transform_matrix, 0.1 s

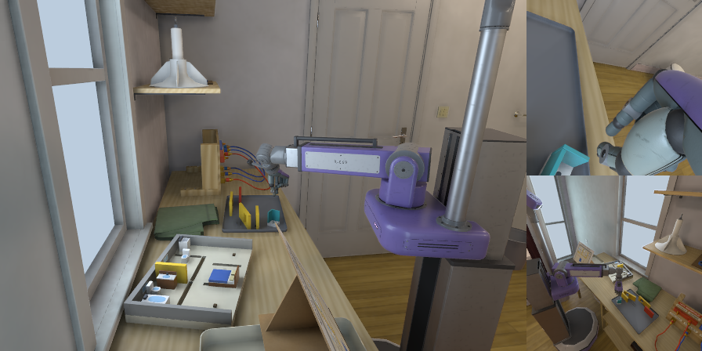R 486 -301 956, 0 0 -100, -46 -89 0, 0, tips 15 38 122, 16 61 122, 6 37 87, -9 32 78, -18 32 70. Base. Camera 424 1068 1471, 8 -95 -30, -100 -9 1
matrix: 0.889 -0.457 0.000 0.486 -0.457 -0.889 -0.003 -0.301 0.001 0.002 -1.000 0.956; gripper: 0.000; thumb: 0.015 0.038 0.122; index: 0.016 0.061 0.122; middle: 0.006 0.037 0.087; ring: -0.009 0.032 0.078; little: -0.018 0.032 0.070
base: 0.000 0.000 0.000

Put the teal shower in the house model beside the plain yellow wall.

matrix: 0.897 -0.442 0.000 0.485 -0.442 -0.897 0.002 -0.303 -0.001 -0.001 -1.000 0.943; gripper: 0.004; thumb: 0.015 0.031 0.122; index: 0.015 0.064 0.123; ring: -0.009 0.031 0.078; little: -0.018 0.033 0.071
